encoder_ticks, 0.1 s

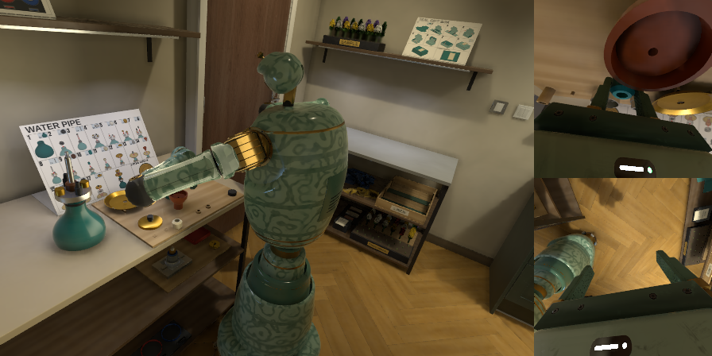R joints 92 14 87 122 52 122 3, 192 -568 175, 0 0 -100, 0 -100 0, 110. L joints 65 43 -78 118 64 -92 -88, 500 151 51, 46 -8 -88, 18 98 0, 39. Torso joints 277. Base. Camera -384 918 716, 44 -78 -44, -83 -54 13
3090,2212,3041,3431,2645,3435,2077,110,2785,2539,1161,3386,2777,1001,1045,39,277,0,0,2048

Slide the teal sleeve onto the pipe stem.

3090,2212,3041,3432,2645,3434,2077,110,2816,2561,1176,3417,2831,967,1058,0,277,0,0,2048
